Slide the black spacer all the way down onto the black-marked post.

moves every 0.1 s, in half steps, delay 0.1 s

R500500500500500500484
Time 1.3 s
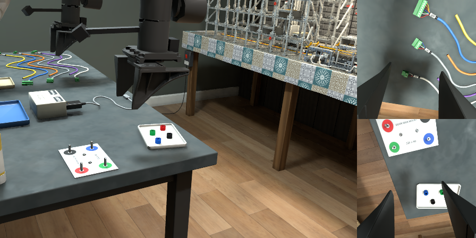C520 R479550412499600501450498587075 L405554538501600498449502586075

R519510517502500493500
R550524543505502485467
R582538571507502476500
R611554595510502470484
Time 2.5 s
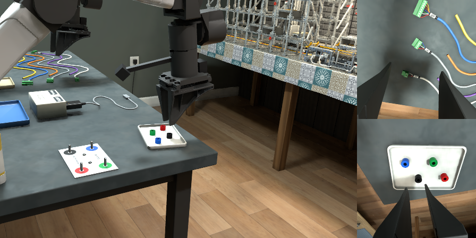C520 R500566432516598508450501587026 L405554538501600498449502586075

R504504504
hold
hold
hold
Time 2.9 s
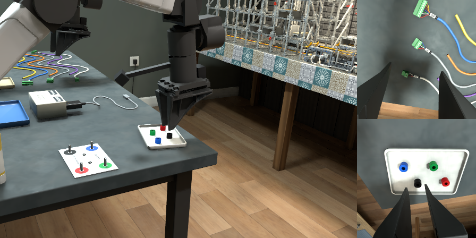C520 R499569432515599507450502587026 L405554538501600498449502586075

R508492506
R513502510504504490500
R515514516507506490500
R514522514506508492500
R512522513
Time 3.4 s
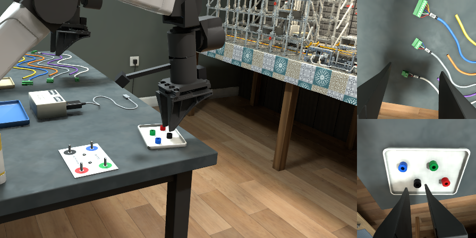C520 R500570432516598508451501587026 L405554538501600498449502586075

R508520509
R504518504503504494500
hold
hold
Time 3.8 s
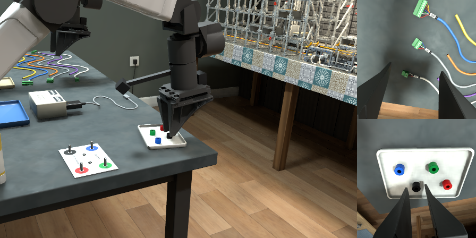C520 R500573433517598508453501588026 L405554538501600498449502586075

hold
R508494506503502494474
hold
hold
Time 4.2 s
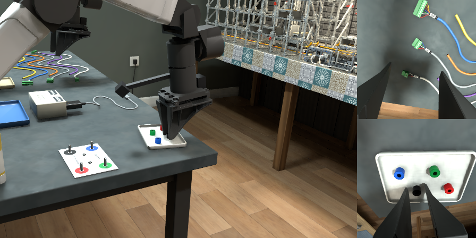C520 R500574432517598508453501588024 L405554538501600498449502586075

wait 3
R492476500500502497500
R477456494
R466442491504502493500
R451430486509502486500
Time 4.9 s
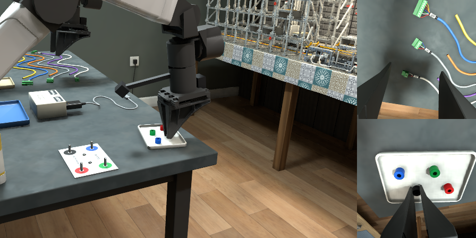C520 R500574432517598508453501588012 L405554538501600498449502586075

R430426473
R419430465510502482500
R405448459
R395466454
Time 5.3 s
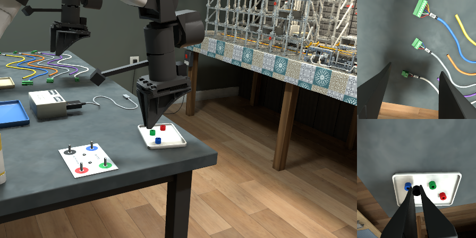C520 R487566427518598509452500588012 L405554538501600498449502586075

R391482453
R393490453506504489500
R399498456507504487500
R407506459
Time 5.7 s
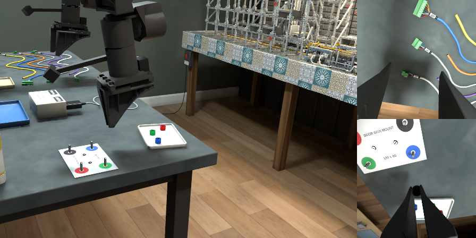C520 R468563418518598510452500588012 L405554538501600498449502586075

R423514466
R440518472
R464518482
R480516488
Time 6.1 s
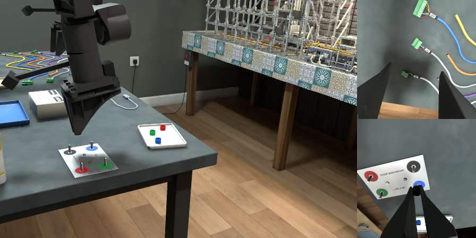C520 R454566411519598511452500588012 L405554538501600498449502586075

R494510497
hold
hold
R508498506504502493500
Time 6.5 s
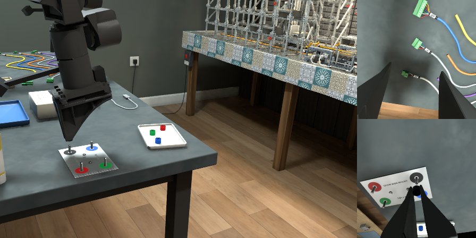C520 R452568409520597511453500588012 L405554538501600498449502586075

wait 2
R508498509504504493500
R508496511506506494500
R504498507504506496500
R499498501501504499500
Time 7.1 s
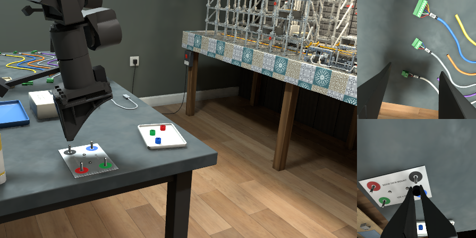C520 R452568410521597511453500588012 L405554538501600498449502586075

hold
R497498500
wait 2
R494512497496502504500
R492526491491502508500
R489530491488502511500
R489534491
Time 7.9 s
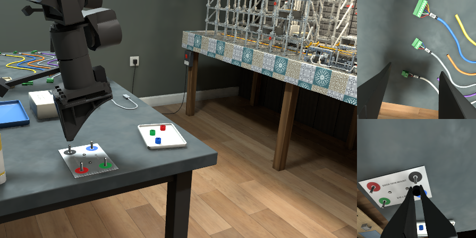C520 R452569410520597511454500589012 L405554538501600498449502586075

R494532494
R499528499
R499532499
R499536499
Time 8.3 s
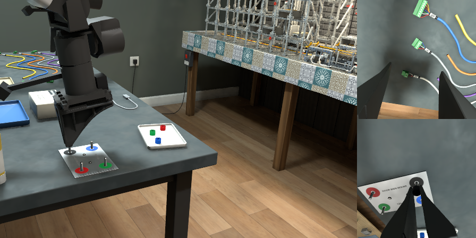C520 R451571409517598508454501589012 L405554538501600498449502586075

R499536499
R499534499
hold
R499524499
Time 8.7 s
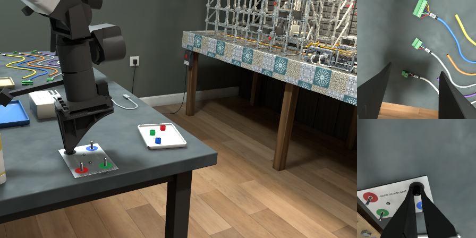C520 R451575409516598507454501589012 L405554538501600498449502586075

hold
hold
R499510501500500500518
R501500504
R503482506501500499500
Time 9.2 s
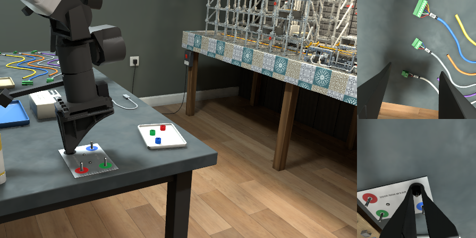C520 R451575410516598507454501589025 L405554538501600498449502586075

R503460509501502496500
R501434507
R501406507
R500382503
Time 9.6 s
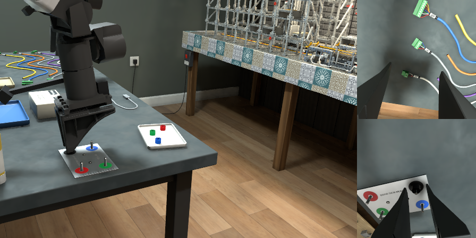C520 R451572410516598507454501589030 L405554538501600498449502586075

R496374493
R489388486
R483412480
R481442477
